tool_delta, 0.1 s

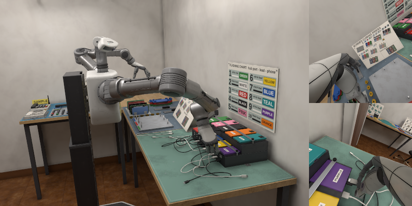R 267 566 1182, 17 96 22, 11 20 -97, 0, tips 18 39 122, 22 53 123, 7 48 68, -11 47 61. L -120 300 1986, 0 100 0, -97 0 -24, 104, tips 9 10 133, 25 -112 135, 6 -113 135, -11 -113 131. Base. Camera 633, -1 24 97, 100 5 0

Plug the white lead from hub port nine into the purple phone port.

R504499502t500508497i500492495m500500501r500500500 L500500500 B500500500
